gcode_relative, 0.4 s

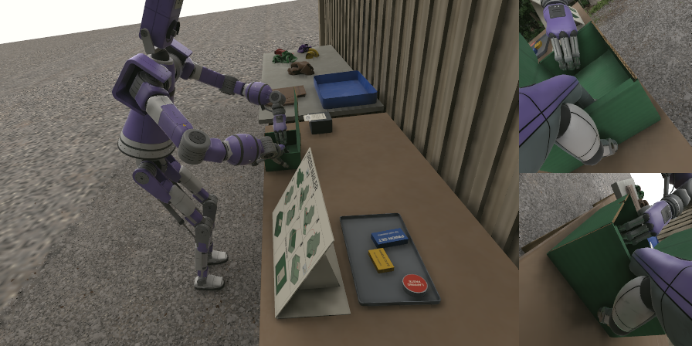R 533 -122 805, 47 12 -87, -6 99 11, 3, tips 13 43 121, 19 61 125, 4 62 124, -13 62 121. L 507 111 804, 0 -1 -100, -2 100 -1, 4, tips 15 -35 123, 21 -54 125, 4 -55 125, -13 -55 123. Base. Camera 541 -1317 1532, -9 84 -53, 99 3 -13

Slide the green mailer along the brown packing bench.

T1 G91 G1 X26.6 Y-0.6 Z0.0 A-0.3 B-0.1 C-1.7 S0.0
T2 G91 G1 X30.0 Y0.2 Z-0.1 A0.1 B0.2 C-1.3 S0.0
